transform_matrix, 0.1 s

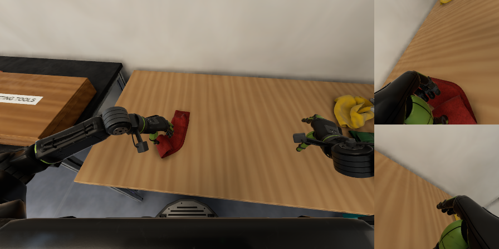R 373 -437 936, 31 -15 -94, 85 -40 35, 96, tips 15 -12 123, 21 105 124, 4 106 125, -12 107 122, -28 105 102. L 388 97 882, 2 -2 -100, -60 80 -3, 40, tips 15 -19 124, 21 -74 125, 4 -75 125, -13 -75 122, -27 -77 110. Base. Head 0 54. Camera 94 -1 1390, 58 0 -81, 0 -100 0
right matrix: 0.426 0.849 0.313 0.373 0.905 -0.397 -0.155 -0.437 -0.007 0.349 -0.937 0.936; gripper: 0.096; thumb: 0.015 -0.012 0.123; index: 0.021 0.105 0.124; middle: 0.004 0.106 0.125; ring: -0.012 0.107 0.122; little: -0.028 0.105 0.102
left matrix: -0.797 -0.603 0.019 0.388 -0.604 0.797 -0.023 0.097 -0.001 -0.030 -1.000 0.882; gripper: 0.040; thumb: 0.015 -0.019 0.124; index: 0.021 -0.074 0.125; middle: 0.004 -0.075 0.125; ring: -0.013 -0.075 0.122; little: -0.027 -0.077 0.110
base: 0.000 0.000 0.000
head: -0.001 0.948

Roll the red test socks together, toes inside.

right little: -0.028 0.104 0.102
left matrix: -0.792 -0.602 0.105 0.380 -0.611 0.780 -0.135 0.113 -0.001 -0.171 -0.985 0.878; gripper: 0.041; index: 0.021 -0.075 0.125; ring: -0.013 -0.076 0.122
